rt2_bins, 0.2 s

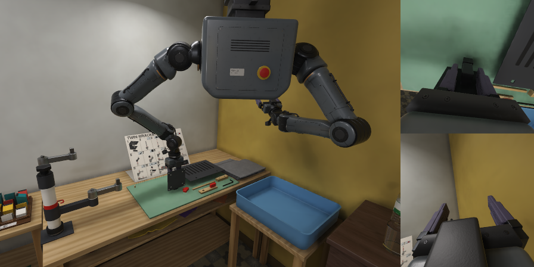R 376 -237 1286, 92 8 39, 6 -100 6, 94. L 240 295 841, 0 1 -100, 58 -82 -1, 44. Base. Camera -833 189 1394, 96 -3 -26, -3 -100 2

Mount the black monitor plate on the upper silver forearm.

0 128 128 128 128 128 128 0 128 128 128 128 128 128 244 128 128 128
